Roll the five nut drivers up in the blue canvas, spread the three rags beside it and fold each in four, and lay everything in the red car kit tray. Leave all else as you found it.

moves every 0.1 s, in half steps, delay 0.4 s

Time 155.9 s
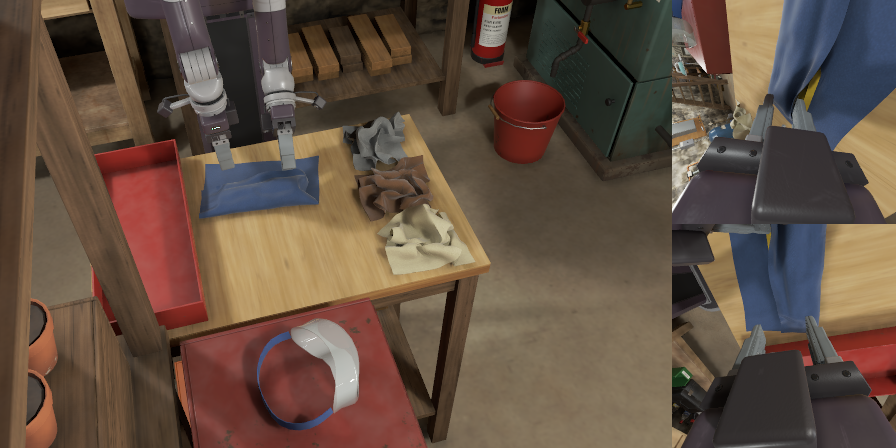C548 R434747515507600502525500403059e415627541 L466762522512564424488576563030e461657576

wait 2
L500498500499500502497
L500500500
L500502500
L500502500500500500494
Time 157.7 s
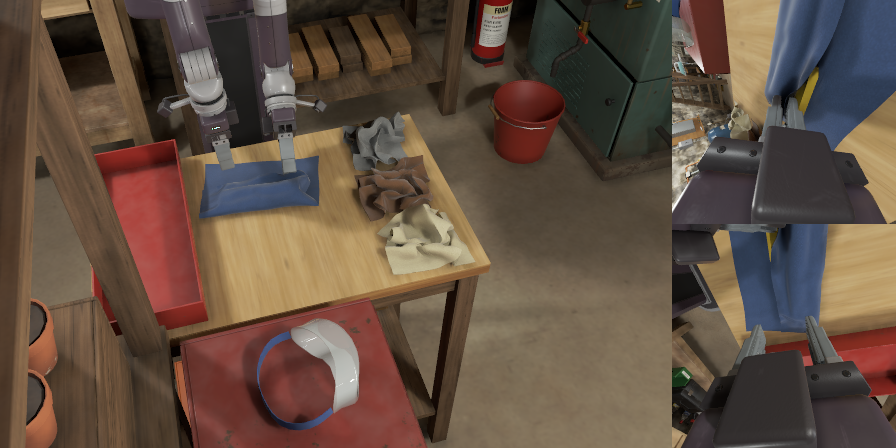C548 R434747515507600502525500403059e415627541 L466764522511564424487577563004e461659576

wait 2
R499500504494502498500 L499494502501500498504
R499502507487502497497 L500490500503500500500
R498502509483502496500 L500486497506500502500
R499500507478502495497 L501484496509500502500
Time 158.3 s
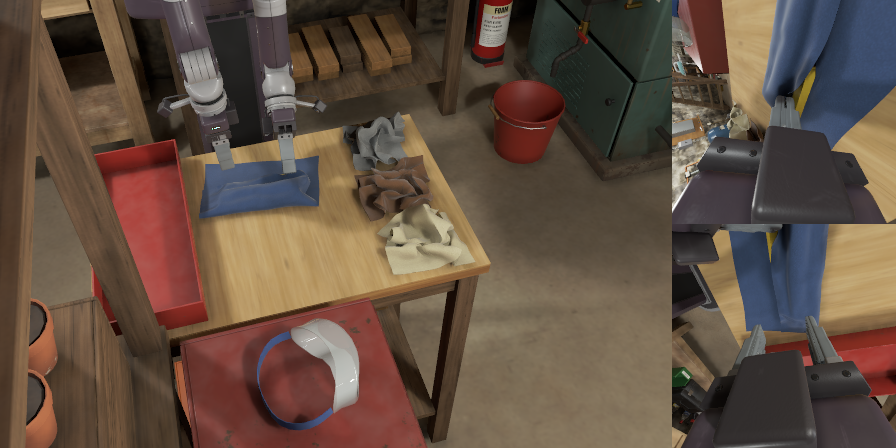C548 R434747515507600502525500403059e415627541 L466765522511564424487577563001e461660576

R497500503480502496500 L500484497507500501500
R493502505484502497500 L500486497506500502500
R492504509487500494500 L500490497506500502500
R492504512487500494497 L500490500506500500500
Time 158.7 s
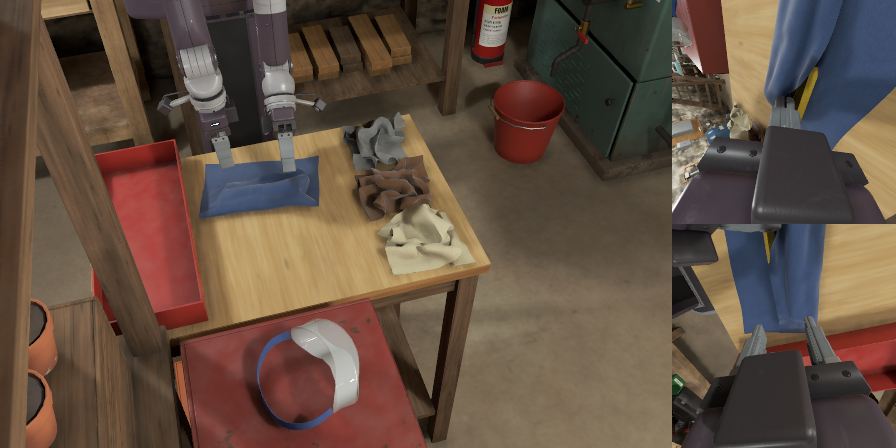C548 R434748516509599494524492403056e416626543 L466763522511566426487575565001e461657576

R491506516482502493500e481514531 L500484497507500501500e500478487
R491508516480502493497 L500482494509498502500
R496508515477502493500 L501482490513498503500
R490512515474502496497 L501480490516500503500
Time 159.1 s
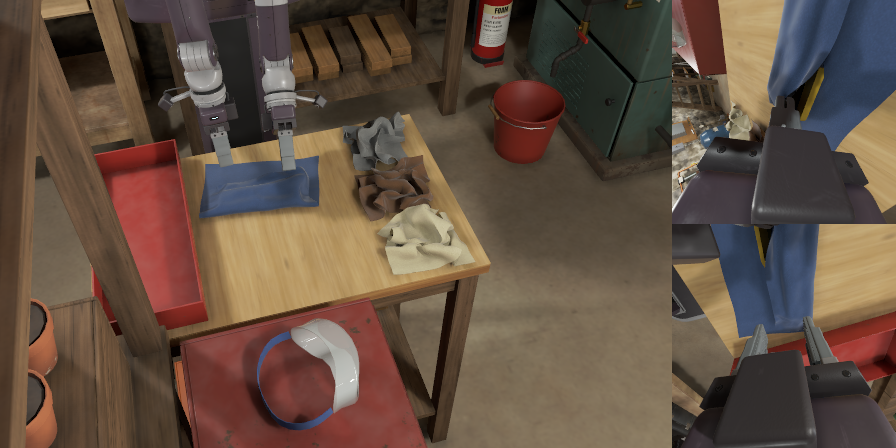C548 R434748516511598482522480405053e415626547 L466761521510570429486571569001e462653576

R489508517473504495500 L499474492517502504500
R491506516474502494497 L499472492517500504500
R496506515477502493500 L501476493517500504500
R497506510483502496500 L500484494513500503500
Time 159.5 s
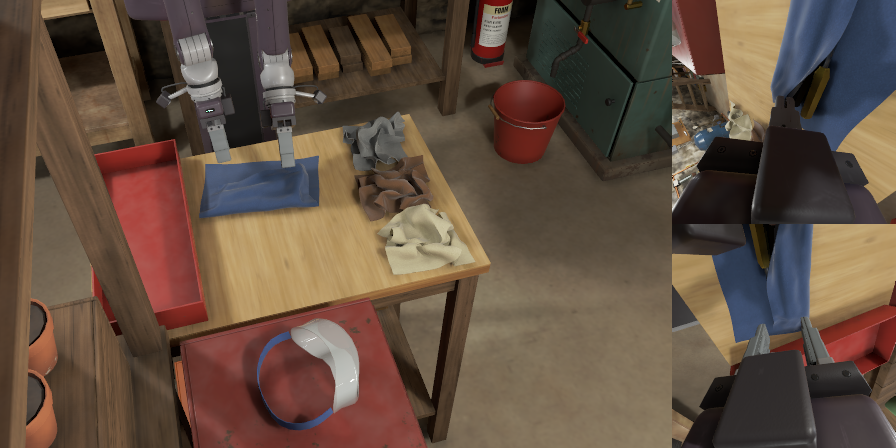C548 R432750519516593467520465409047e414629553 L466758519510575434484567573001e463648574

R498502506488500498500 L500490497509500502500
hold
hold
hold
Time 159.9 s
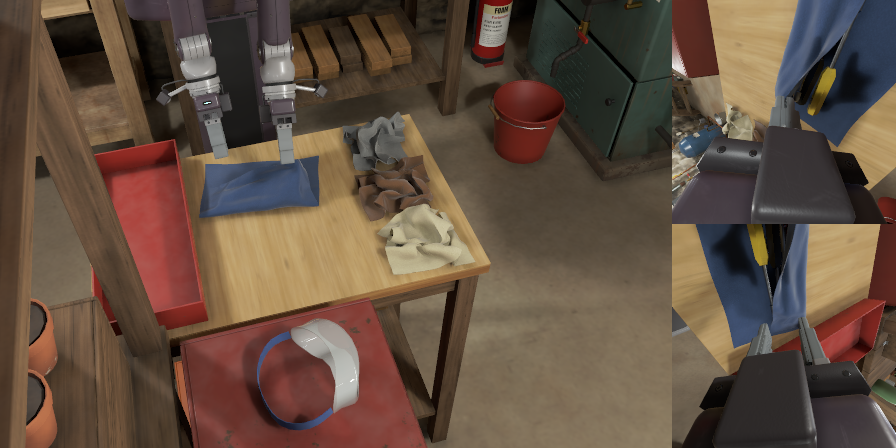C548 R431752522519585450516447417041e417634555 L466753517507582444483556581001e465640574

hold
L501496496503498500500
L503492487507498498500
L506490484511496496500
R499500502 L506490481514496496500
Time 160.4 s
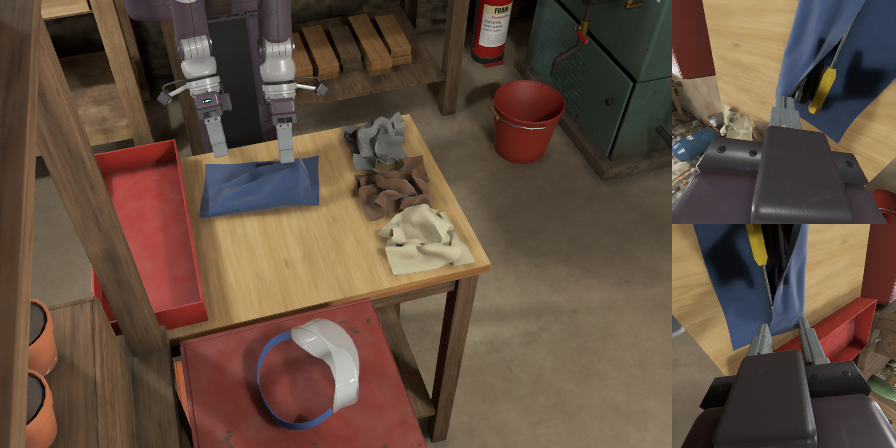C548 R431752522520582446516443419041e418636556 L466752517506585447483553583001e465639573

L505492478515496497500
L504494477517496499500
L505496478517498499500
L507498477515498497500
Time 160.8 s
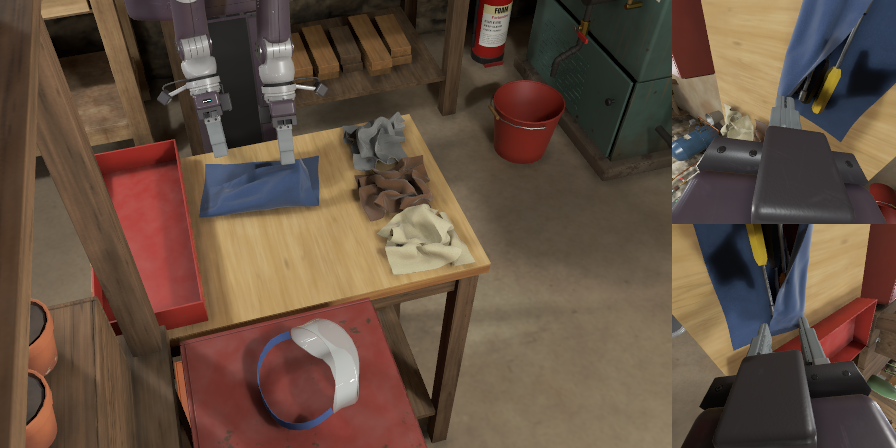C548 R431752522520582446516443419041e418636556 L466750514508587451482549585001e465637570

L508498475514498496500
L505498478513498498500
L506498481510498498500
L504498480511498499500
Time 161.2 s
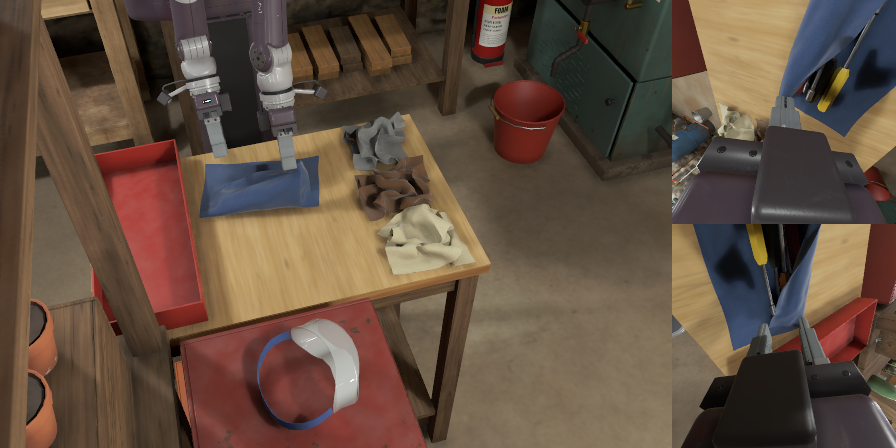C548 R430752522520582446516443419041e418636556 L468750509511592463480539590001e464633559

L505502478515498497500
L505502478517500499500
L503502481514500502500
L502500488510500501500
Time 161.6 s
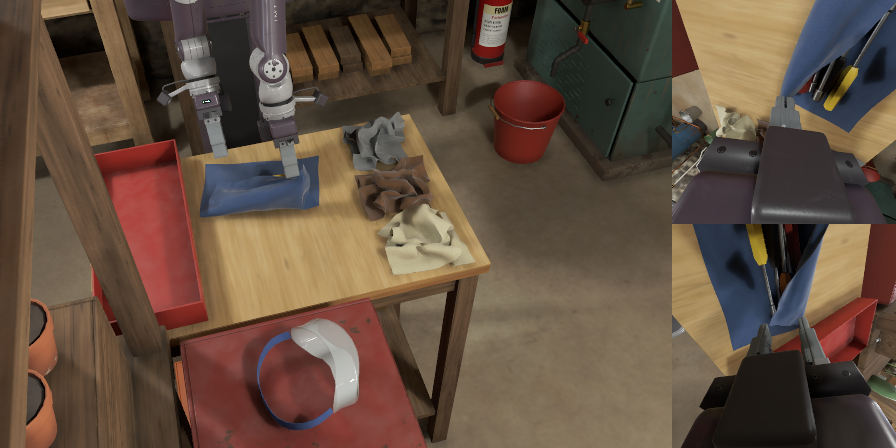C548 R431752522520582446516443419041e418636556 L469750505513595472480530593001e465634554

L501498496
L500498500
hold
L499498502500500500500
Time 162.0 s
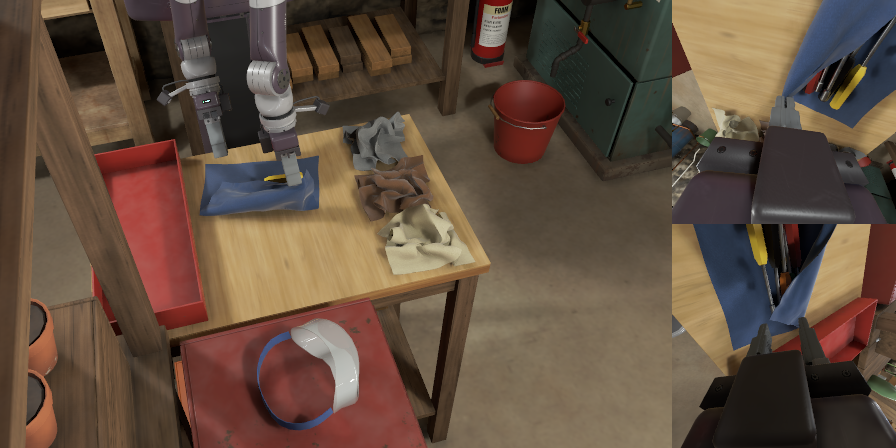C548 R430752522520582446516443419041e418636556 L470751500514598484479519596001e466640552

hold
hold
hold
R514500499498500499497 L502498501
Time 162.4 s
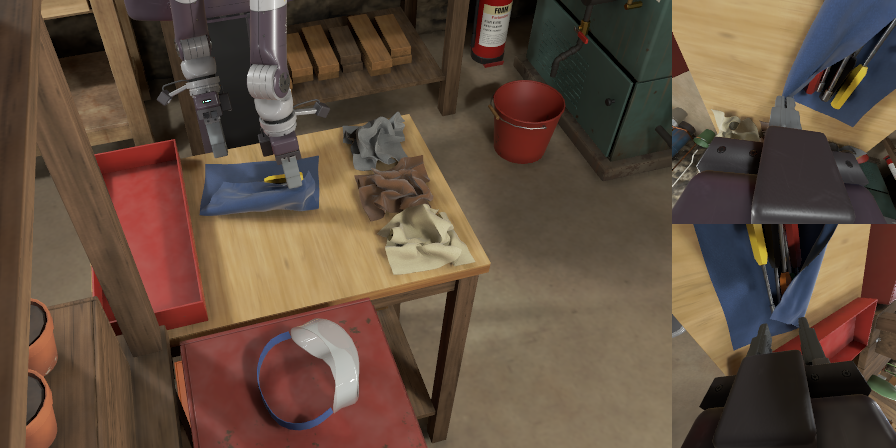C548 R430752522520582446516443419041e418636556 L471751499514598485479517596001e466641551

R531502495498498496500 L503500497
R543504492498496493497 L502502494497500500500
R552504489496496492500 L502502494
R553506487495496493497 L502500494497500500500
R550506484497494495500 L504500493496500502500
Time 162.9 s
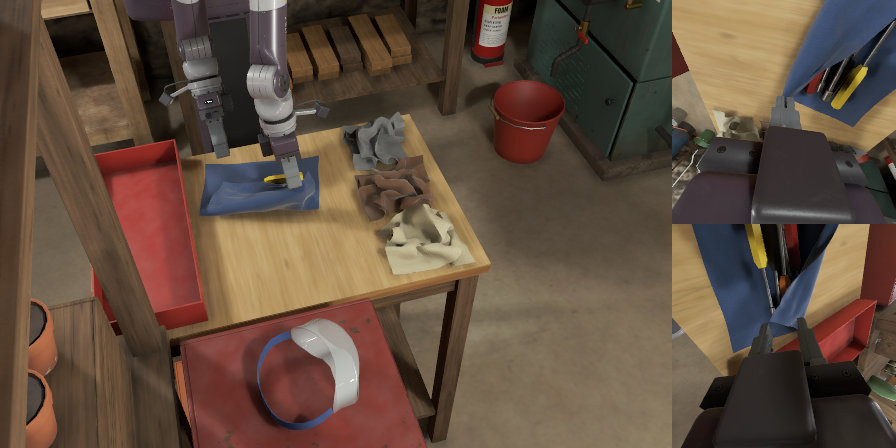C548 R432753522520582446515443419038e419636556 L471751499514598486479517596001e466641551

R541508482500496494497 L504500493
R534508479500498494500 L504502493497500500500
R525510477498498496497 L504502493497502500500
R518512476 L504504493497502500500
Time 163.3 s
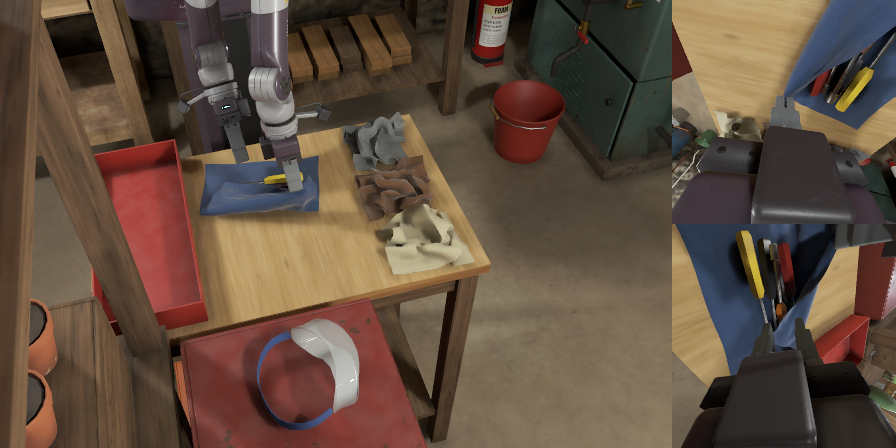C548 R443754519526579444515440421031e423639557 L471752497514598484479519596001e466642551

R515514473500500500497 L502502491497500500500
R515516470 L502502491497502500500
R512516471500500500497 L504502493497502500500
R509514474 L504504495497502500500
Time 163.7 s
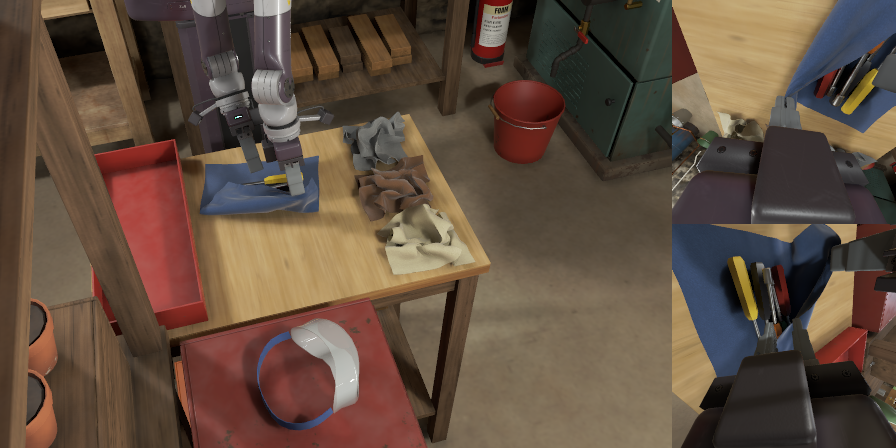C548 R450757514529578445515439422025e425643556 L472753495513597481480521596001e467643550

R506512481500500500497 L503502497
R505506488 L500500497497500500500
R502502494498500499497
hold
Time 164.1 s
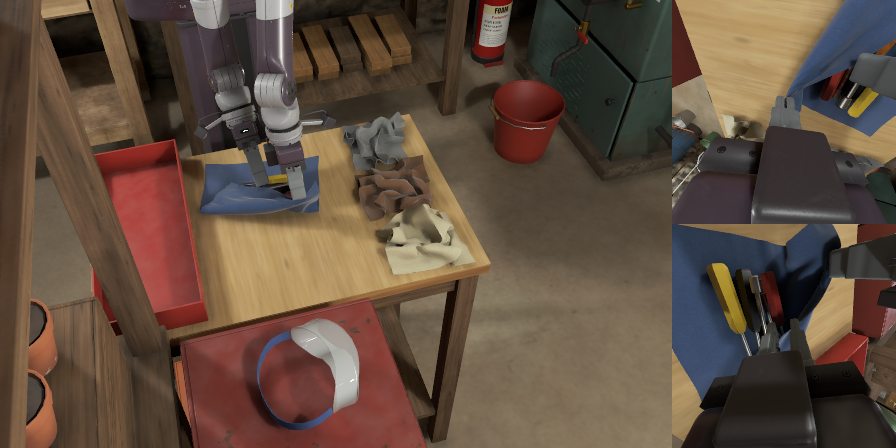C548 R453760507529578445515439422019e426647553 L473754493513597479480523595001e468645550

R499498502500500500497
R500498503
R500498503500500500497
hold
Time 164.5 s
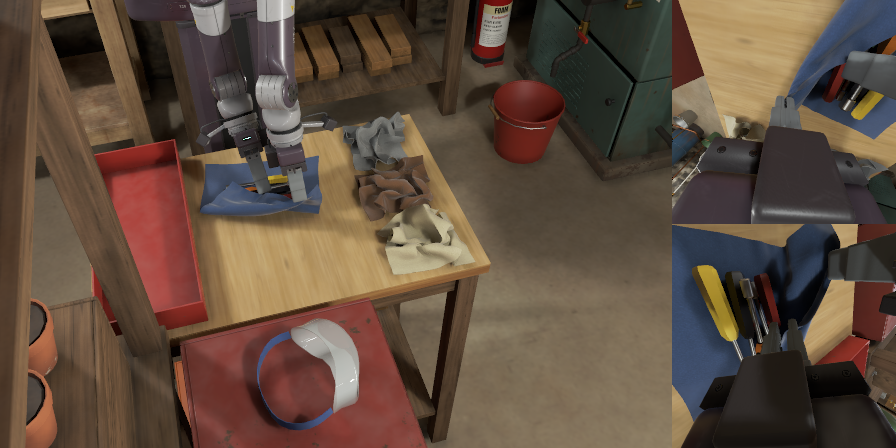C548 R454762504529578444514439422013e426650551 L473754492513597478481524595001e468645550

hold
hold
hold
hold
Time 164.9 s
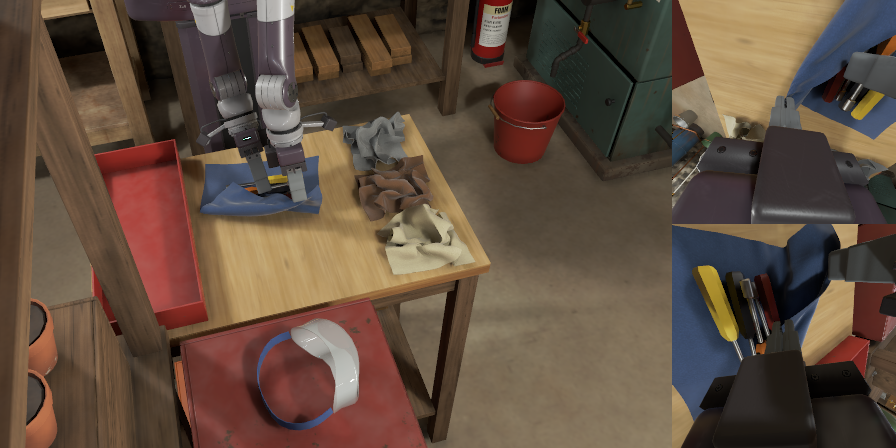C548 R454762505529578445514439422005e426650551 L473754492513597478481524595001e468645550

hold
R501492508504500501505 L500498503
R501486517509500502511 L500496503502500501500
R502482525514500502500 L499496504503500503500
R504482529517500501506 L499496504502502504500
R507484529517500501500 L499496504502500504500
R507488529519502503500 L499494504505500504500
R508494528519502503500 L499494507505500504500
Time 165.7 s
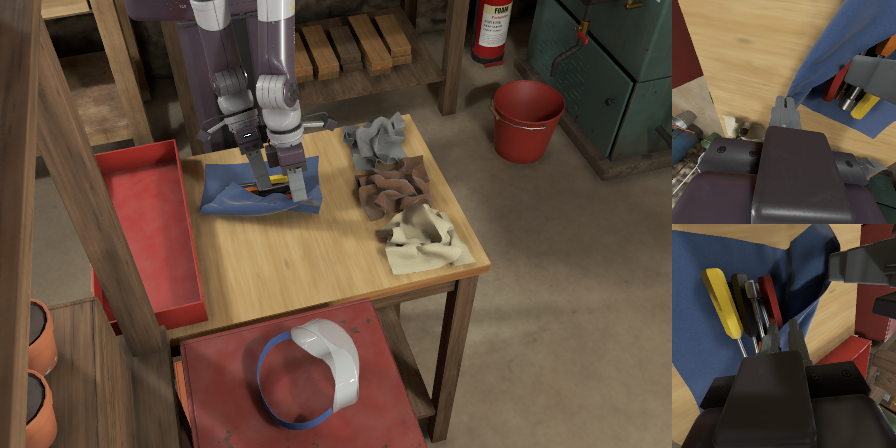C548 R454760507528581448515443419016e426648552 L473754492512597479480523595001e468645550

R508502528519500503505 L498496509505500504500
R508508528519500503500 L498494509505500504500
R509512526519500503500 L498492509506500505500
R511514527520500501500 L498494512506500505500
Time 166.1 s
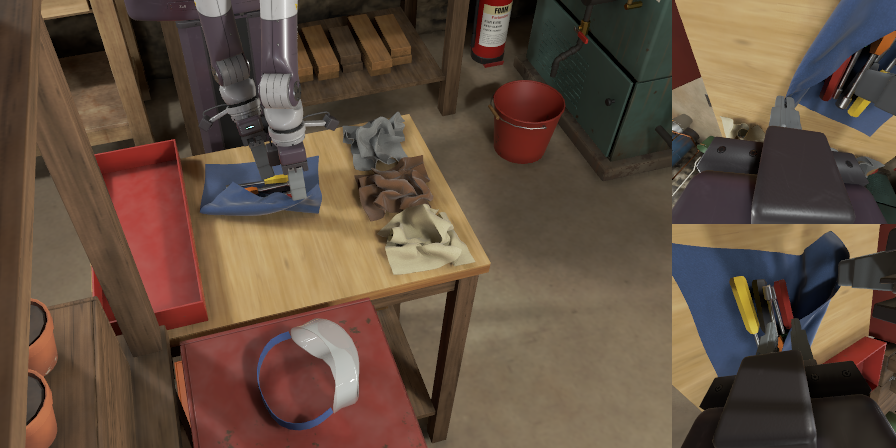C548 R456757513527587459515454412022e426642553 L473753493509598481480520596001e469645550

R509514526519500503505 L498494512506500505500
R506514524516500503500 L498494512505500504500
R508514522513500503500 L498494509505500504500
R504514519512500502500 L499496507506500502500
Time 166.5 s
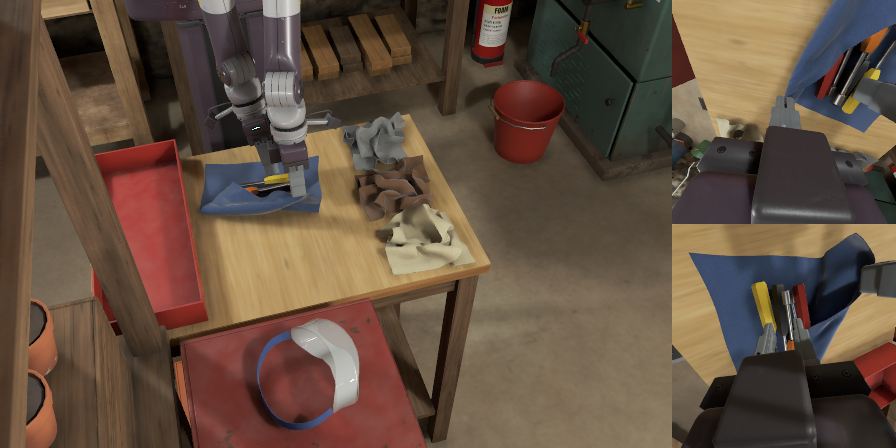C548 R458760518525593471516467407027e427642554 L473752494506599485479516597001e470644550

R503510515507502501500 L498496506
R499504510 L499496504
R498500506501500498503
hold
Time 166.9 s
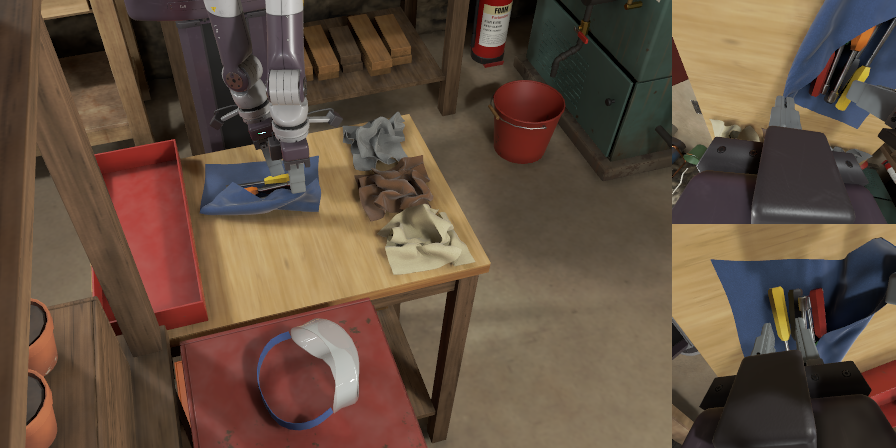C548 R459763522522596482516478404032e430643551 L472752496503599489479512597001e471644550

hold
hold
L499498502
hold
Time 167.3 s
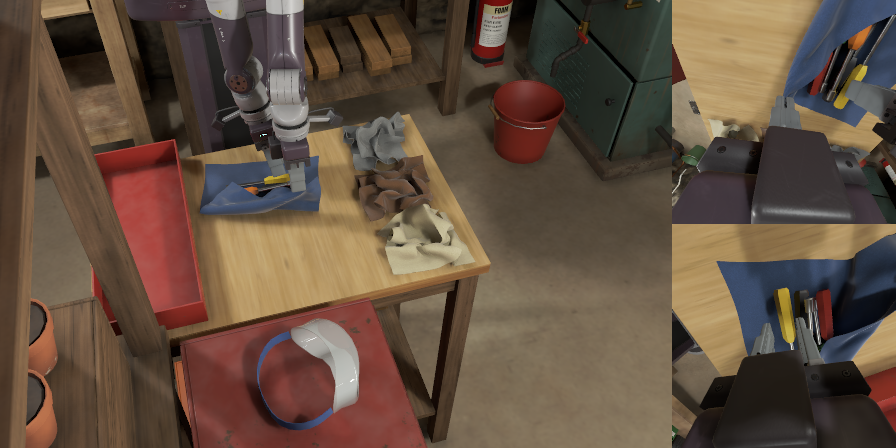C548 R459764524522596484516481403035e432643549 L472751497503599490479511597001e471643550

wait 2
R499506504
R499514504
R499518502
R499516502
R497512503
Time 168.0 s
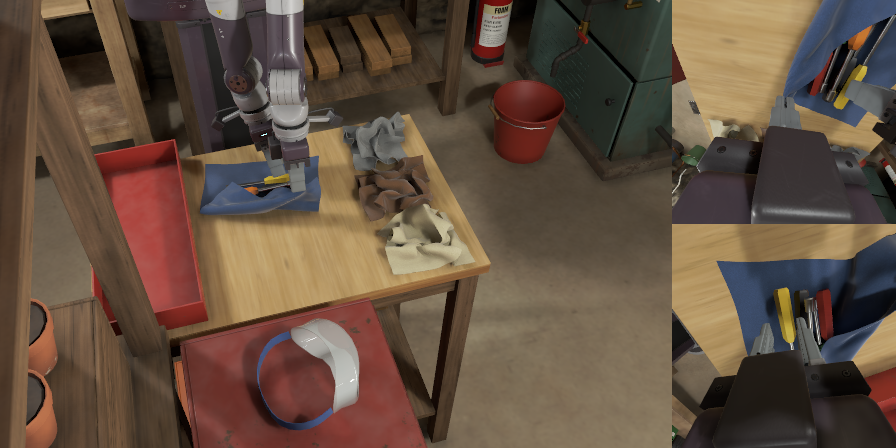C548 R460764523522596484516481403035e432643549 L472751496503599490479511597001e471644550

R498510506
R499508504
R498508506
R498506506
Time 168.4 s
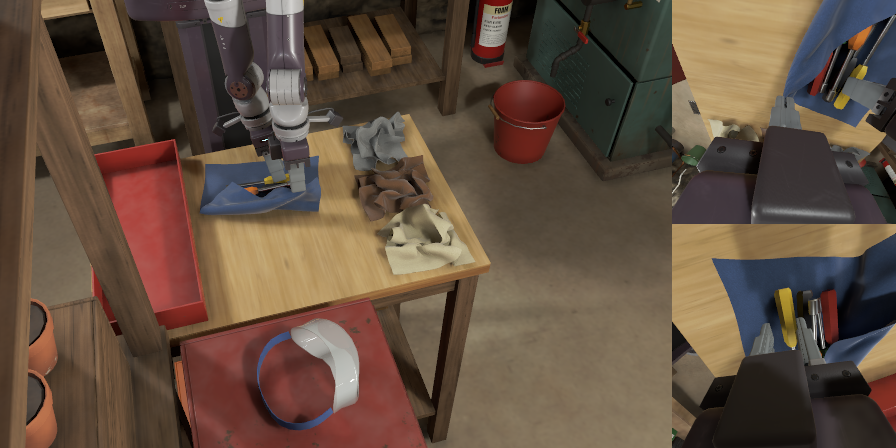C548 R460768523522596485516481403035e432646549 L472751496503599490479511597001e471644550

R498502506
R499500504
R499500504
hold
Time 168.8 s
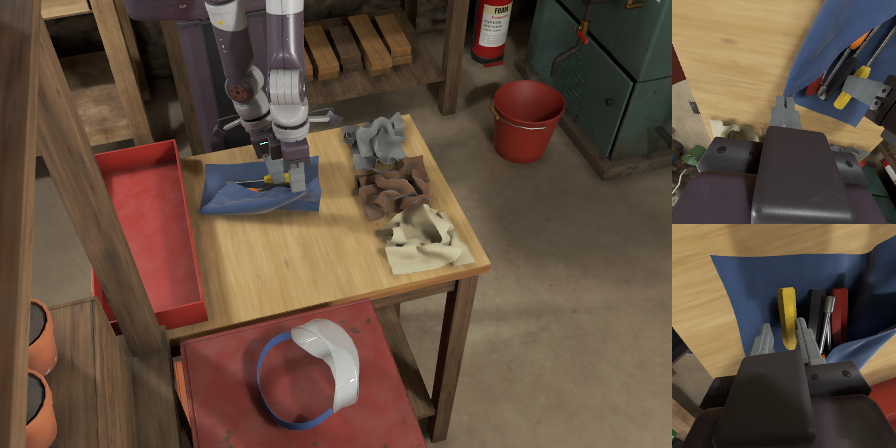C548 R459770524522596485516481403035e432648549 L472751496503599490479511597001e471644550

hold
R499500502500500500495
hold
hold
R500500503500500500495
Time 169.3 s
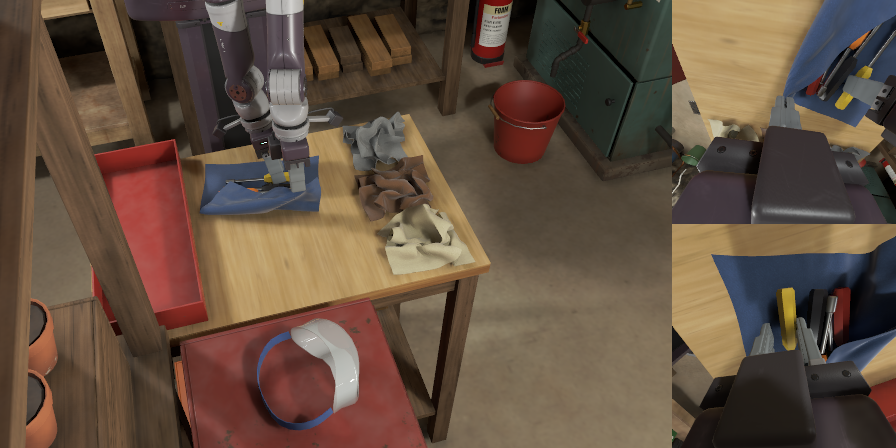C548 R459771525522596484516481403035e432649549 L472751496503599490479511597001e471644550

hold
R499500502500500500495
hold
hold
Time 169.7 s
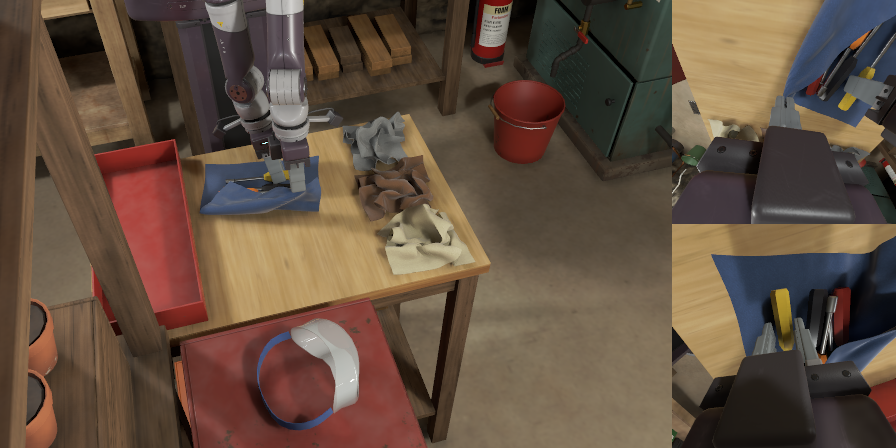C548 R459771525522596485516481403030e433649549 L472751496503599490479511597001e471644550

hold
R499500504499500502495
hold
R497500503500500500500
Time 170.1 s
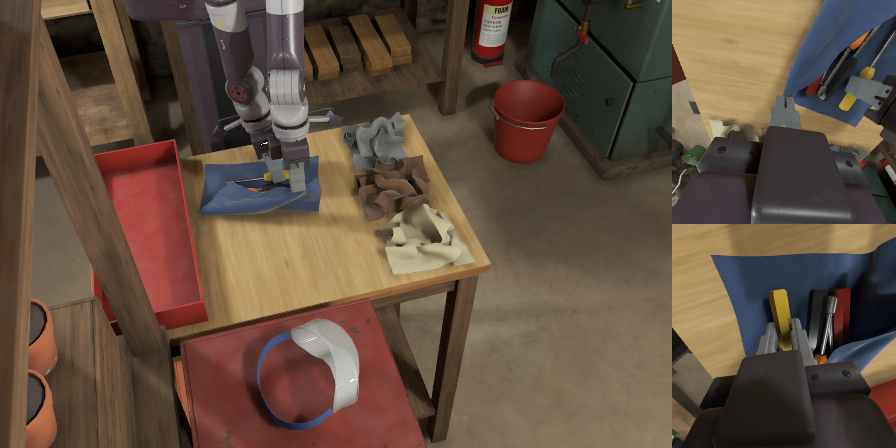C548 R459771524522596485516481403022e433649549 L472751496503599490479511597001e471644550

hold
hold
hold
R500492506500498500500
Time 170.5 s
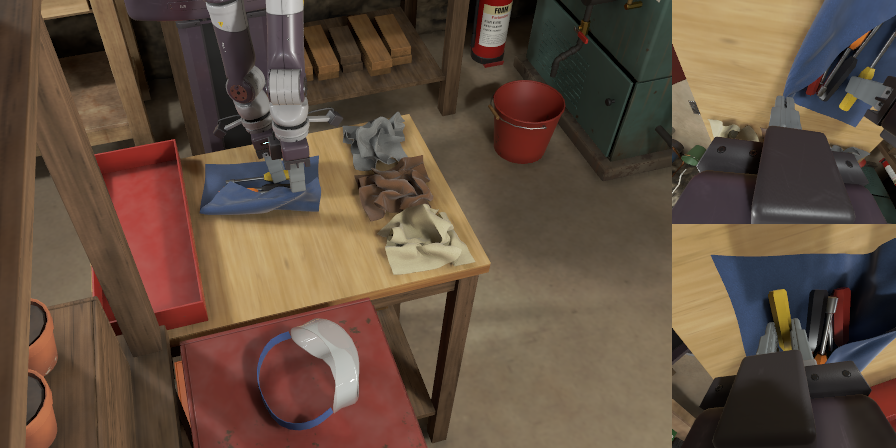C548 R459771525522596484516481403021e433649549 L472751496503599490479511597001e471644550

R502482507498494499500
R505472507497490497500
R504470508497490497500
R505470510497488497500
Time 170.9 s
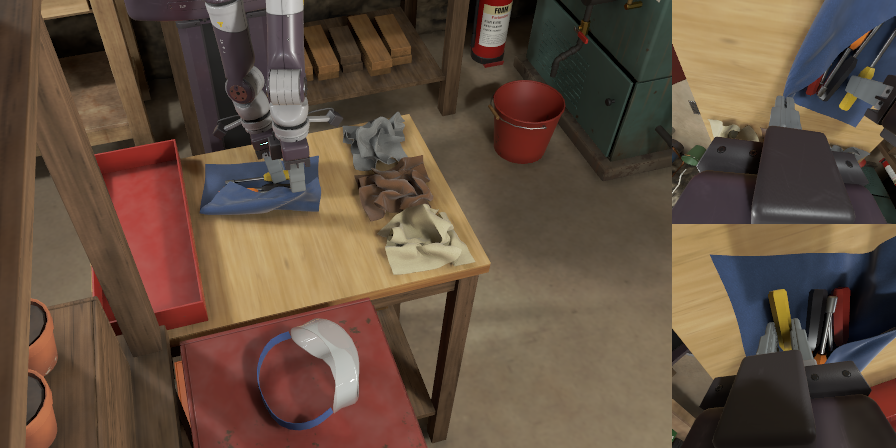C548 R459771524522596485516481403021e433649549 L472751496503599490479511597001e471644550

R507476511498486496500
R509482511498482496500
R512486513498480499500
R517488517498478499500
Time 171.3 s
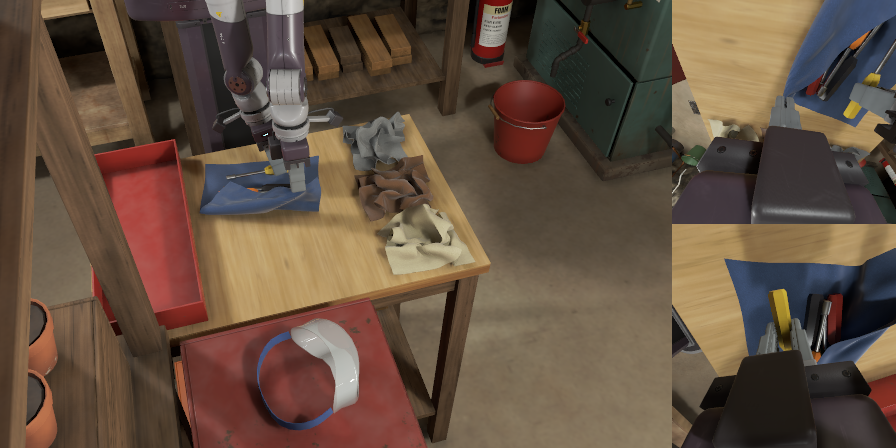C548 R460765526525596484522479405021e432645550 L472751496503599490479511597001e471644550

R520490520498474496500
R523490519498472496500
R523490519498470496500
R523492519501470496500
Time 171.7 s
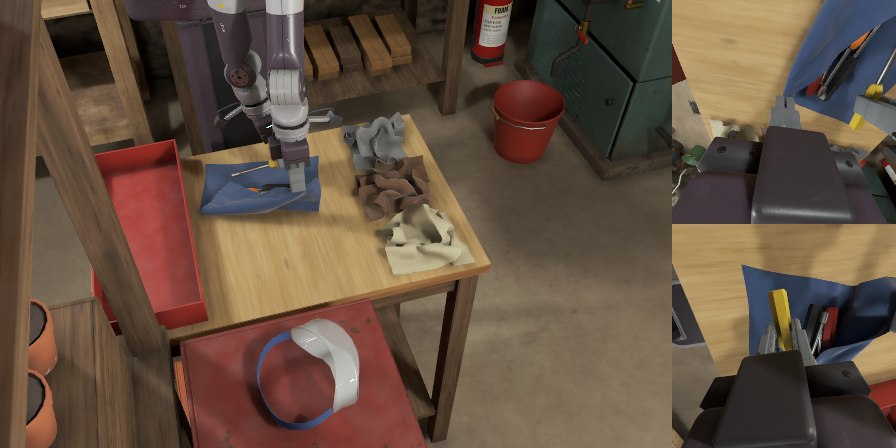C548 R463762528528595487535477409021e432641551 L472751496503599490479511597001e471644550

R521494518501470496500
R518494513498472496500
R515496510498472496500
R512500508498472496500
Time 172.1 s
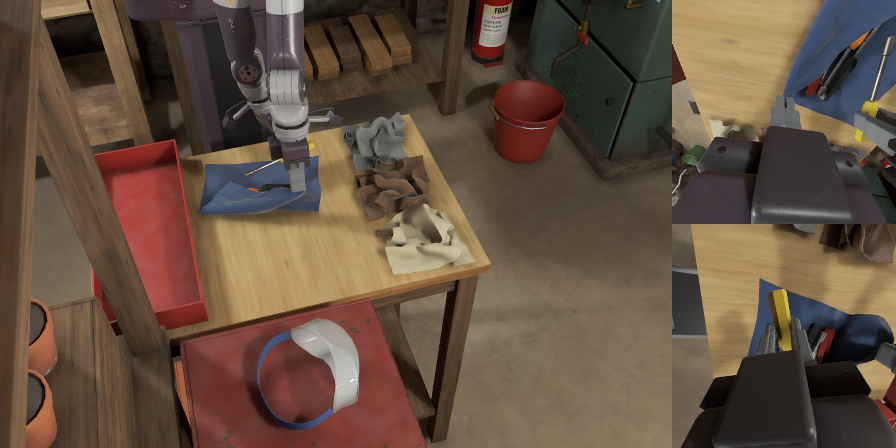C548 R468760531533594492552475419021e434640552 L472751496503599490479511597001e471644550

R507504504500474497500
R506508502501474496500
R505512504501476496500
R503512503500480497500
